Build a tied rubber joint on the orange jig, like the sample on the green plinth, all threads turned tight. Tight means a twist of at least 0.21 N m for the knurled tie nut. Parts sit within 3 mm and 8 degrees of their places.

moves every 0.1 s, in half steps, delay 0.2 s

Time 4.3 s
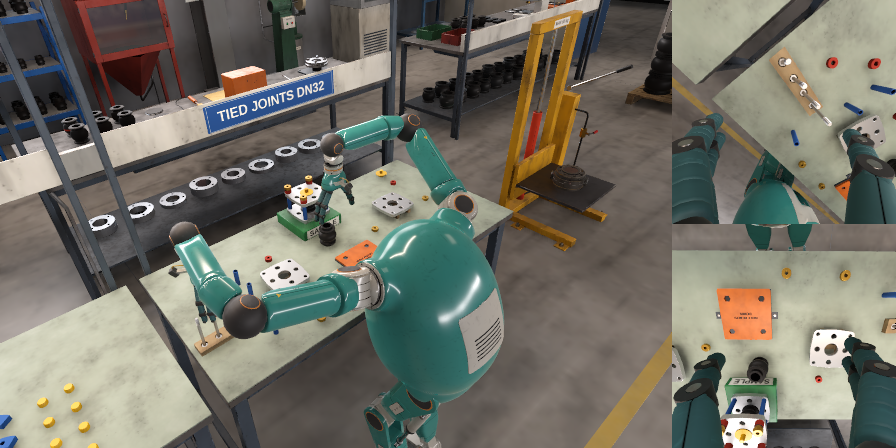C535 R493704568500600500428499431126t500425646i512574647m488574647e556651608 L407720485508599509497491600126t500575645i512426647m488426647e448675421

L507512533494488501500
L508508530495488503500
L508506527496490505500
L506502524496492505500e490498519
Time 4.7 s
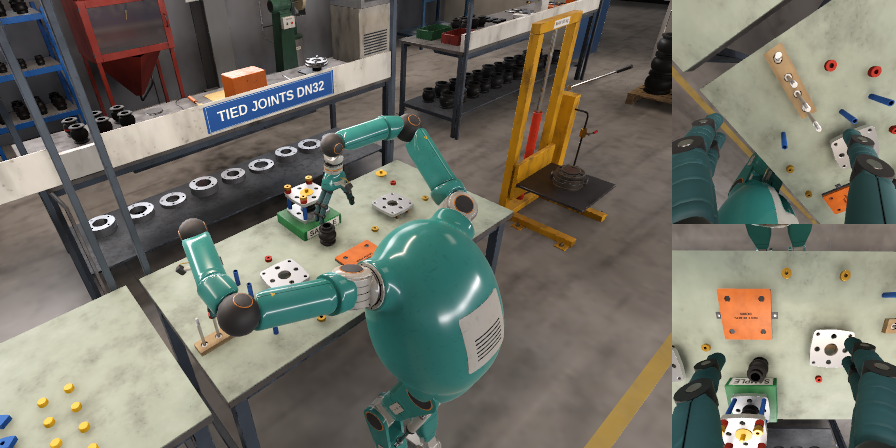C535 R494704568500600500428499431126t500425646i512574647m488574647e556651608 L409723492507600506487495599126t500575645i512426647m488426647e443677426

L505500522496492505500e490494519
L504498520496494505500e493494516
L503500514496496505500e494494515
L503498510497496504500
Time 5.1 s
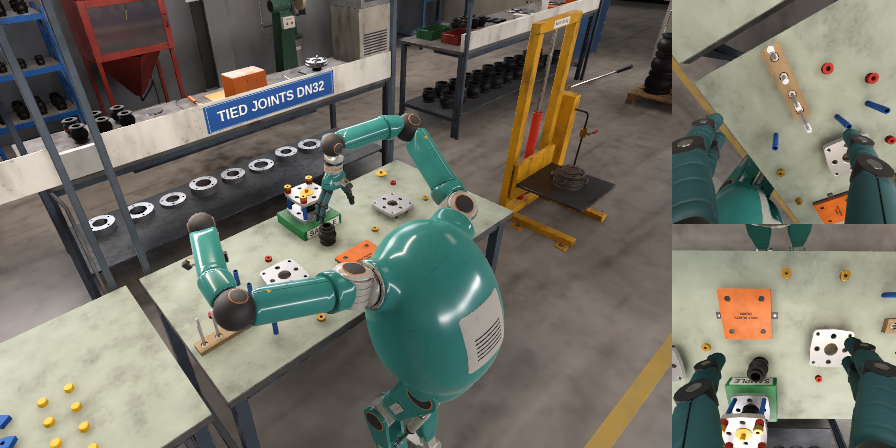C535 R494703568499600500428499431126t500425646i512574647m488574647e557651608 L410724497503600503480498598126t500575645i512426647m488426647e440677429

L502498508499496503500
hold
L501500502
hold
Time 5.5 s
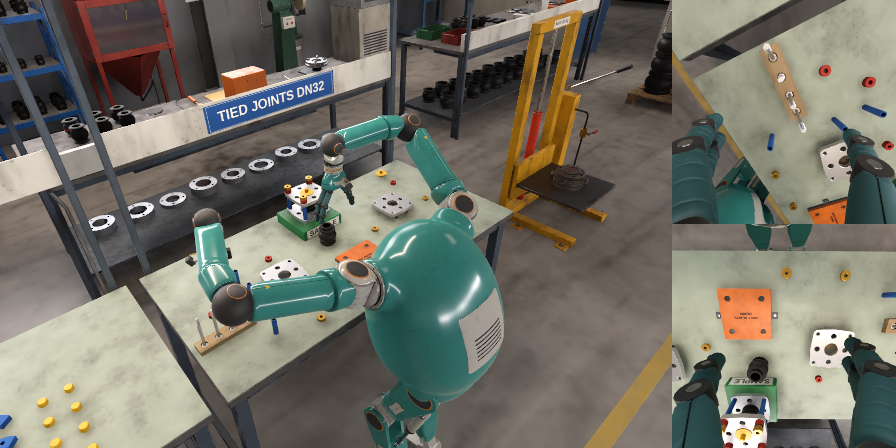C535 R494704568500600500428499431126t500425646i512574647m488574647e556651608 L411724500500600500477500597126t500575645i512426647m488426647e439676432

hold
hold
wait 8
R522504520500508500500 L494502515491496505500t500498500i500502500m500502500
R547508543500516500500 L488504532483490510500t500490500i500510500m500510500
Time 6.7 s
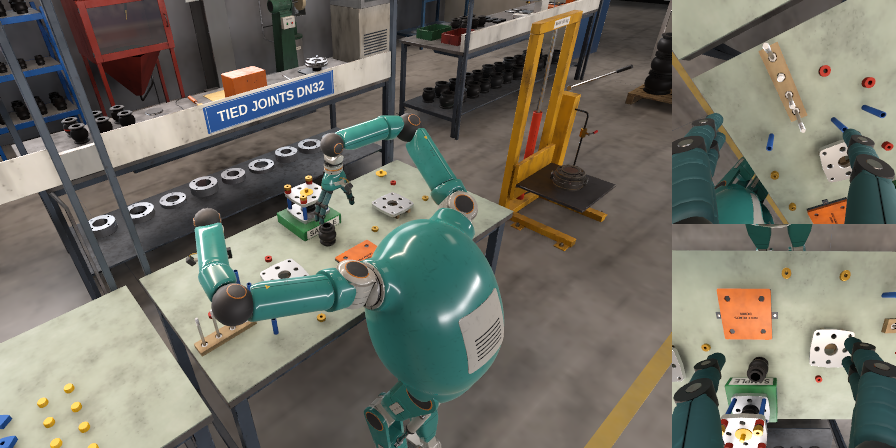C535 R494704568500600500428499431126t500425646i512574647m488574647e556651608 L411724500500600500477500597126t500575645i512426647m488426647e439676432

R569514567500522500500 L483504548475486516500t500488500i500512500m500512500
R583516580500528500500e599512543 L477504554470484521500t500489500i500511500m500511500e467484594
R590516585500532500500e614516540 L475506553468484525500t500492500i500511500m500511500
R592516584500532500500e613522531 L473506550469486526500t500493500i500511500m500511500
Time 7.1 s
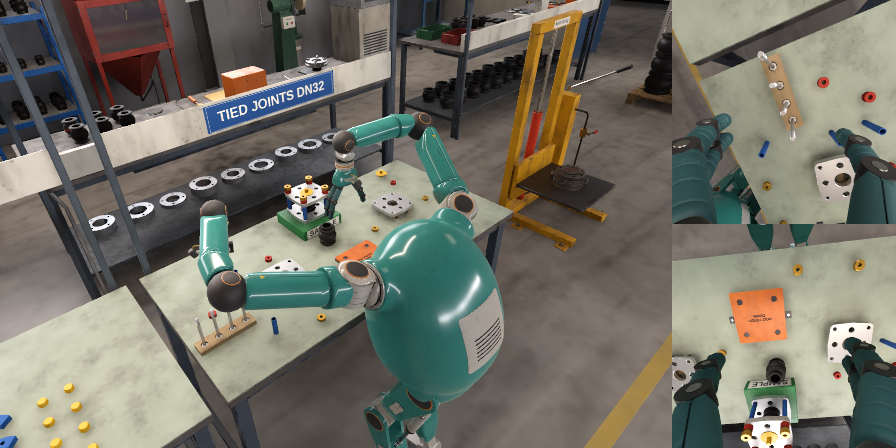C535 R505706579499600500419499441126t500425646i512574647m488574647e567653614 L408725507492599486469511594112t500565646i512436647m488436647e435675441

R590516585501530497500e611526523 L471510546470488528500t500494500i500511500m500511500
R589518586501530497500e611532514 L470510544473490529500t500494500i500511500m500511500e490492593
R589520583500532500500e610536505 L469508543475492530500t500494500i500511497m500511497e499482590
R591524582500532500500e607542500 L468508541476494531500t500493500i500511493m500511493e511478590
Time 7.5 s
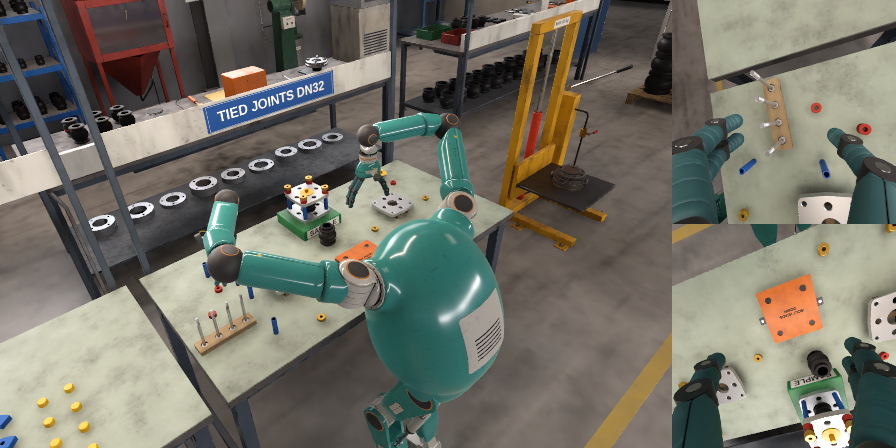C535 R524709597499600500408499461126t500425646i512574647m488574647e591658622 L401726517476589462456524586091t500557646i512449647m488449647e430673463

R589526583502530499500e600538490 L467508539478498535500t500492499i500512487m500512487e516478587
R588530584501530497500 L467512539479500537500t500491497i500512486m500512486e516490583
R588530584501530497500 L468516538481500536500t500491494i500511490m500511490
R587528582502530499500 L468516538484502537500t500491491i500511495m500511495
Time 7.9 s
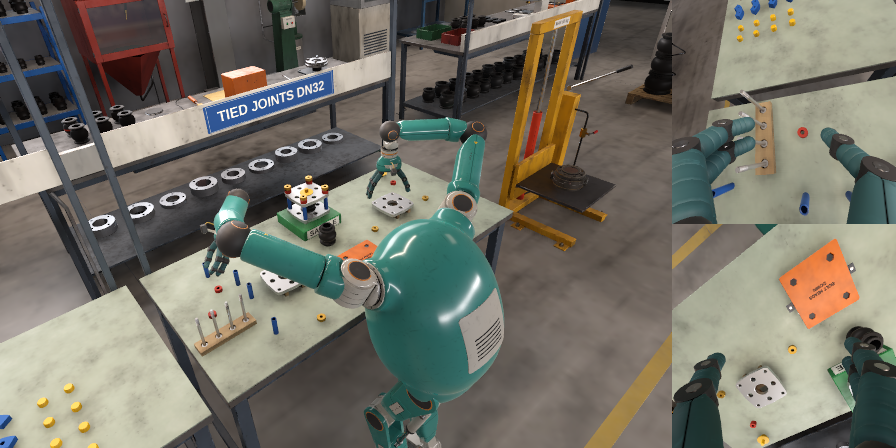C535 R544715615499600500401499484126t500425646i512574647m488574647e615666622 L393727525457573447446527580068t500549646i512464638m488464638e431669483

R581528576502528499500 L469518540486506537500t500489488i500510499m500510499
R575526568500526500500 L470518542488508536500t500489489i500505500m500505500
R556520551500520500500 L471518543490510535500t500491493i500505500m500505500
R537512534502512499500 L471518543491512537500t500493497
